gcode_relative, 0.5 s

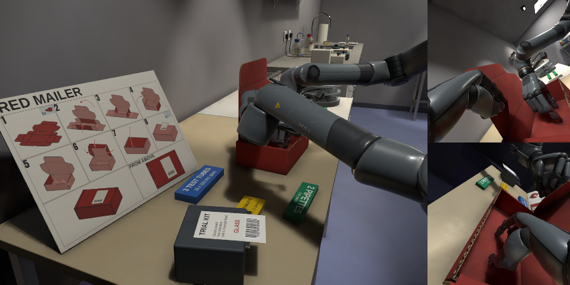R 555 -91 19, -1 1 -100, 19 98 1, 25, tips 17 18 123, 26 74 125, 6 44 75, -13 40 67. L 604 35 147, 29 -71 -64, -24 60 -77, 0, tips 16 -40 122, 24 -52 125, 6 -50 123, -13 -41 61. Base. Camera 354 867 404, 39 -85 -36, -91 -41 -1

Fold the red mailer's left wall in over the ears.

T1 G91 G1 X0.2 Y-1.7 Z25.9 A0.0 B0.0 C0.0 S23.6
T2 G91 G1 X0.7 Y18.2 Z-0.4
